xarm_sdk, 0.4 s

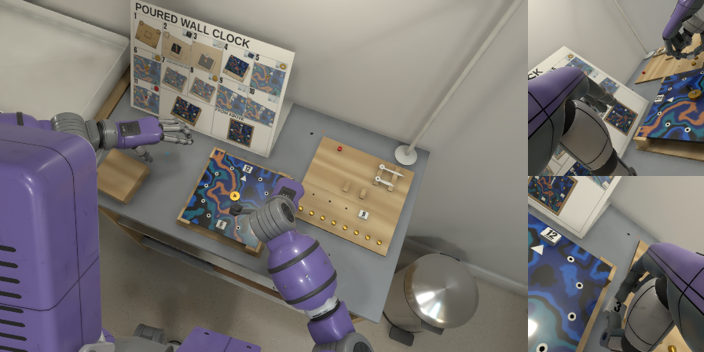R 482 -189 58, -1 0 -100, 99 -12 -1, 7, tips 18 31 107, 18 61 108, 6 45 63, -10 42 56. L 512 100 139, 21 -31 -93, -53 76 -37, 96, tips 15 9 124, 21 -102 125, 4 -102 125, -12 -103 122. Base. Camera 152 -238 1033, 37 11 -92, 28 -96 0
right.set_servo_cartesian([482.0, -188.9, 57.9, -179.3, -0.1, 83.0])
right.set_gripper_position(59)
right.move_thumb(18.3, 31.1, 106.7)
right.move_index(17.9, 60.6, 108.4)
right.move_middle(6.4, 44.8, 63.0)
right.move_ring(-9.8, 42.5, 56.0)
left.set_servo_cartesian([511.7, 99.6, 138.9, -158.0, 0.1, -145.2])
left.set_gripper_position(850)
left.move_thumb(15.2, 8.7, 124.0)
left.move_index(21.4, -102.3, 125.4)
left.move_middle(4.1, -102.2, 125.5)
left.move_ring(-12.5, -102.9, 121.6)
base.move(0.0, 0.0, 0.0)

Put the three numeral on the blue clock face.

right.set_servo_cartesian([469.4, -152.9, 41.9, -178.8, 0.1, 83.6])
right.set_gripper_position(0)
right.move_thumb(18.1, 37.4, 103.0)
right.move_index(19.5, 51.3, 103.9)
right.move_middle(6.4, 44.9, 62.9)
right.move_ring(-9.8, 42.0, 56.3)
left.move_thumb(15.2, 8.4, 124.4)
left.move_index(21.4, -102.2, 125.6)
left.move_middle(4.1, -101.9, 125.5)
left.move_ring(-12.5, -102.6, 121.6)
base.move(0.2, 0.0, 0.0)
